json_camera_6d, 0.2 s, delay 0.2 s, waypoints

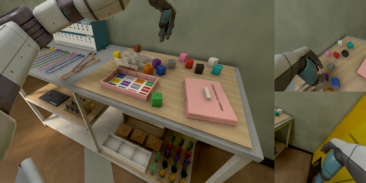R 704 154 16, 0 78 63, 64 -48 59, 119, tips 21 -14 152, 30 130 154, 6 130 155. L 127 -259 586, 1 76 65, -55 55 -63, 22, tips 21 -36 154, 30 -80 155, 6 -78 155. Base. Head 40 39. Camera 377, 0 -78 -63
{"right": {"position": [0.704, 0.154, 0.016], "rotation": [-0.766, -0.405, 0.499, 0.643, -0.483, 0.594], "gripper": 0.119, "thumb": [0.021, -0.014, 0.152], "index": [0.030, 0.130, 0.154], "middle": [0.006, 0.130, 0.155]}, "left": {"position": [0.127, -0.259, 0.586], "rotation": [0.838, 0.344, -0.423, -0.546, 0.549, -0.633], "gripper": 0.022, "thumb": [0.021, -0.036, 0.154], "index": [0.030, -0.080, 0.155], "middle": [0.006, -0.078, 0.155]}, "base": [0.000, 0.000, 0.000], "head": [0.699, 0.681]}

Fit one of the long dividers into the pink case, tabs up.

{"right": {"position": [0.704, 0.153, 0.016], "rotation": [-0.766, -0.405, 0.499, 0.643, -0.483, 0.595], "gripper": 0.119, "thumb": [0.021, -0.014, 0.152], "index": [0.030, 0.130, 0.154], "middle": [0.006, 0.130, 0.155]}, "left": {"position": [0.083, -0.285, 0.660], "rotation": [0.823, 0.359, -0.441, -0.569, 0.538, -0.622], "gripper": 0.014, "thumb": [0.021, -0.040, 0.154], "index": [0.030, -0.075, 0.155], "middle": [0.006, -0.076, 0.155]}, "base": [0.000, 0.000, -0.001], "head": [0.696, 0.682]}
